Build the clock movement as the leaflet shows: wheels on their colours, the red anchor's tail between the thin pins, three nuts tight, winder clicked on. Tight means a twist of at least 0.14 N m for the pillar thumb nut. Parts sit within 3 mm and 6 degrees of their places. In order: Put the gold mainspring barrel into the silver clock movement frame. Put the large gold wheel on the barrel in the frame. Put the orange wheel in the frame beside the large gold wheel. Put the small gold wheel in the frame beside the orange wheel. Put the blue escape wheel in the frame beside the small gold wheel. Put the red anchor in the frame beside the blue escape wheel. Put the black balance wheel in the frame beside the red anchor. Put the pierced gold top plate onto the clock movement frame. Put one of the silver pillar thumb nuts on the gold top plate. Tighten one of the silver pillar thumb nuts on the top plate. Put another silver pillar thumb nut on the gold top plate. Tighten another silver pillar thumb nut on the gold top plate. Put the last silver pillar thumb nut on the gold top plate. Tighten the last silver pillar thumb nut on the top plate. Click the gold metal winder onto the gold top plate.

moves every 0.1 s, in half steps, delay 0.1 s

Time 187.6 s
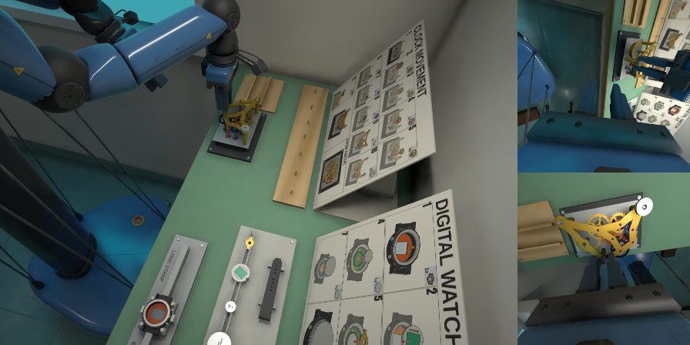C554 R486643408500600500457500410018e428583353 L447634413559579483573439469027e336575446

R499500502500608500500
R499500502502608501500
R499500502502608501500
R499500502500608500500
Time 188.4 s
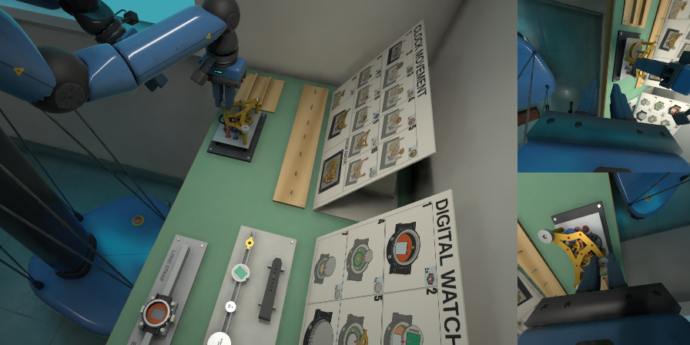C554 R486643408500600500413500550017e428583353 L447634413559579483573439469027e336575446

R497500500500608500500
R497500500500608500500
R497500500502610501500
R497500500502610501500
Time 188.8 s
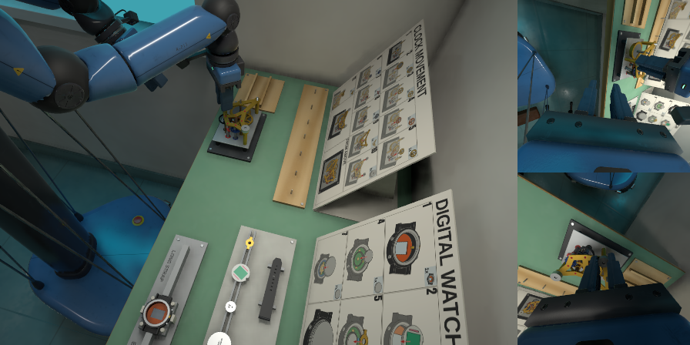C554 R486643408501600500477500597017e428583353 L447634413559579483573439469027e336575446

R496500502502604501500
R496500502502578501500
R496500502500550500500
R499500502500526500500
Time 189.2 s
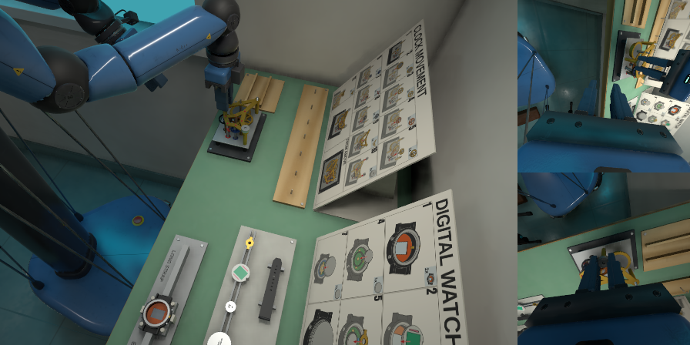C554 R486643408500600500541500591018e428583353 L447634413559579483573439469027e336575446

R499500502
R499500502502504501500
hold
R499498502500502500510
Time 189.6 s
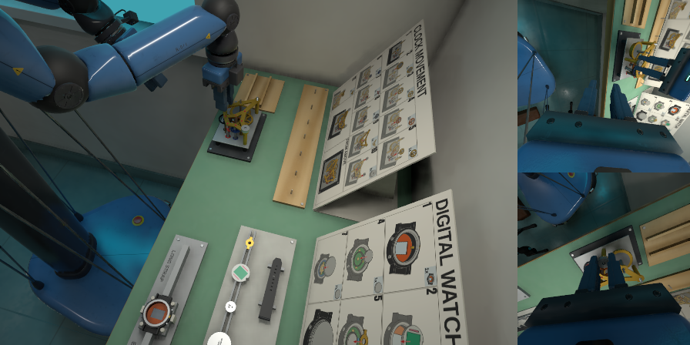C554 R486643408500600500548500588018e428583353 L447634413559579483573439469027e336575446

R499498502500502500509
hold
hold
hold
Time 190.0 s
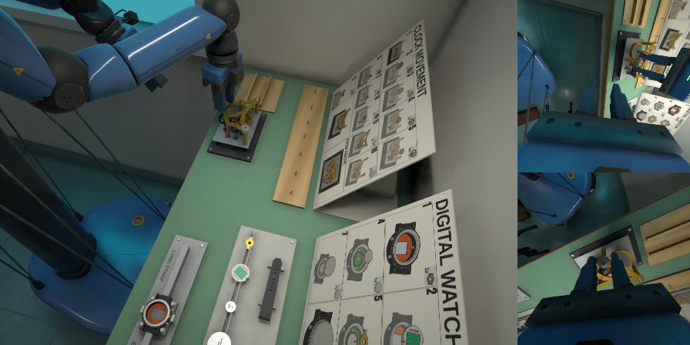C554 R486643408500600500548500588028e428583353 L447634413559579483573439469027e336575446

hold
hold
hold
hold
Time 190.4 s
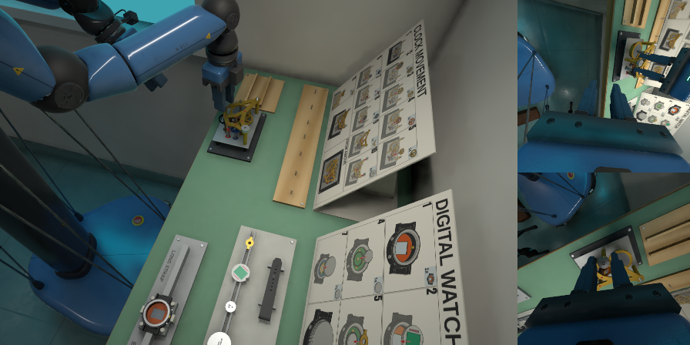C554 R486643408500600500548500588027e428583353 L447634413559579483573439469027e336575446

R500480500
R500456500
R501426498499504494500
R504404498503510487500
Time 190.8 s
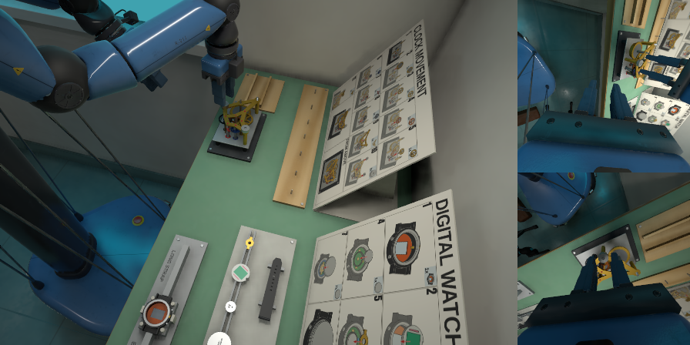C554 R486634408502600500549499587027e428583353 L447634413559579483573439469027e336575446

R511396489507518475500
R523398475510522462500
R537414453514524453500
R552434431520524449500
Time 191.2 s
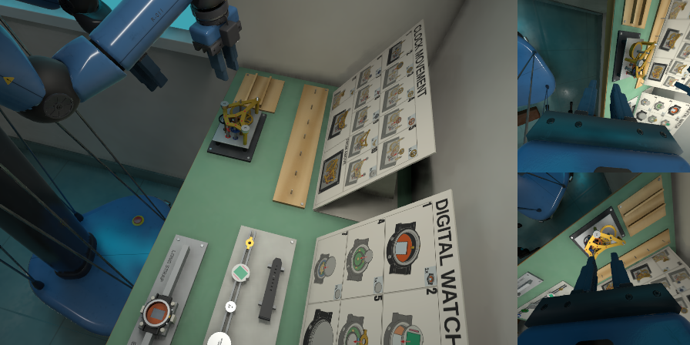C554 R492611401533594508559473576027e422587347 L446634413559579483573439469027e336575446

R560454415520524452500
R561466406519522459500
R561474403516520470500
R558476403513520477500
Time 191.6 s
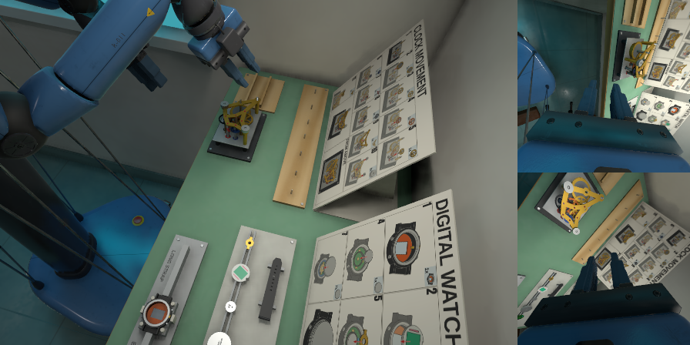C554 R506603380558580512560447560027e413592334 L446634413559579483573439469027e336575446

R557476402510520487500
R555478404508520496500
R553480404505520504500
R552480401504520508500
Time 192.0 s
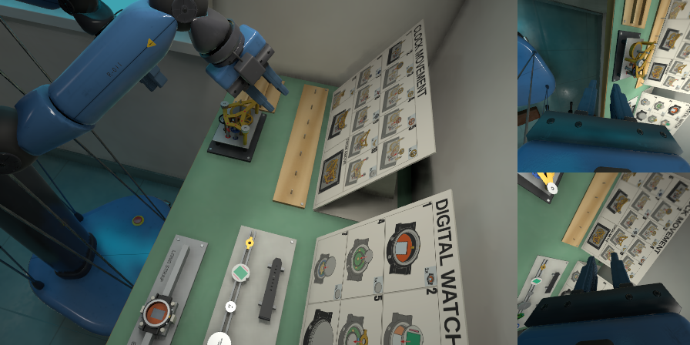C554 R517598359561579508567443548027e415592330 L446634413559579483573439469027e336575446

R551480400504520508500
R549480402503520505500
R550478404504518501500
R549478409505516497500
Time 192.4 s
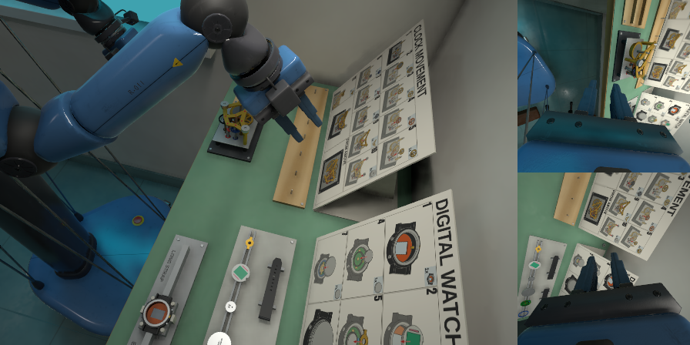C554 R528595340559581503574444537027e426589327 L447634413559579483573439469027e336575446

R543480422505510494500
R534486440502506494500
R520498462
R509510482
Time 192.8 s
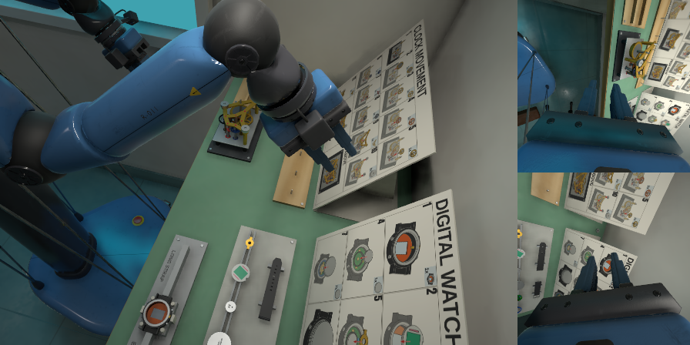C554 R535593326562579502574441532027e431587323 L447634413559579483573439469027e336575446

R502510494
R500506500
hold
hold
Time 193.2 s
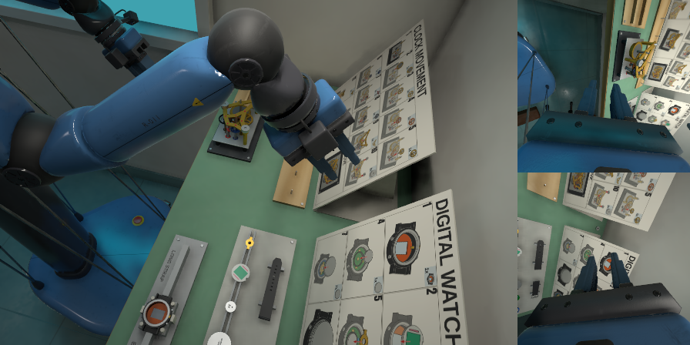C554 R536594326562579501574441532027e430588323 L447634413559579483573439469027e336575446

hold
R500502500 L500502500
R500512500e500510500 L500510500e498512499
R500524500e500524500 L500524500e498526499
R500534500e500536500 L500536500e500536500
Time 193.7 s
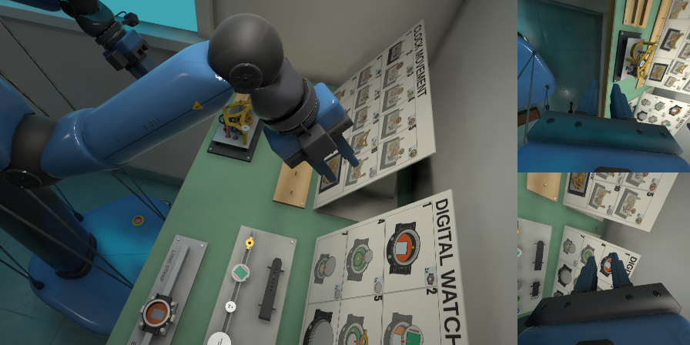C554 R536597326562579501574441532027e430590323 L447637413559579483573439469027e336578445

R500544500e498540499 L500544500e500540500
R500552500e496544499 L500550500e501542498
R500546500e497542500 L500546500e500542500
R500538500e500540500 L500540500e500540500
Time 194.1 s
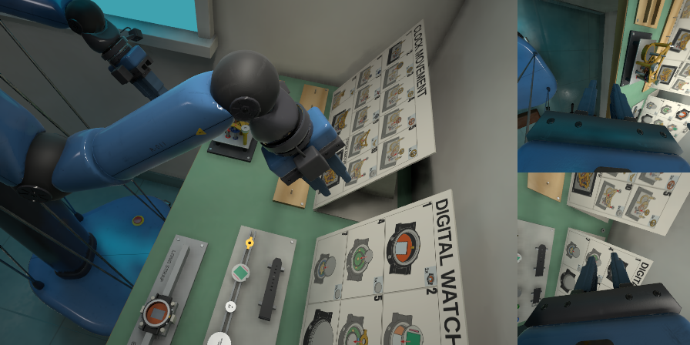C554 R536607326562579502574441532027e429599323 L447648413559579483573439469027e337587445

R500538500e500540500 L500538500e500540500
R500540500e500540500 L500540500e500540500
R500540500e500540500 L500540500e500540500
R500536500e503540500 L500536500e500538500
